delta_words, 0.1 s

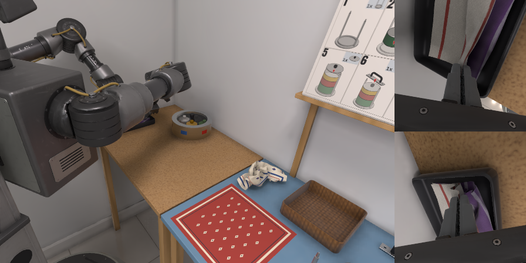R -249 565 1162, -33 85 41, 52 53 -67, 2. L -418 565 1029, -33 85 42, 52 53 -67, 3. Base. Camera 1418, 2 49 87, 100 -5 0

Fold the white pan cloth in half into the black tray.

R right 7 down 18 near 8 tipnear 1 tipright 1 close 2 L right 6 down 17 near 7 tipnear 1 tipright 1 open 3 B500500500
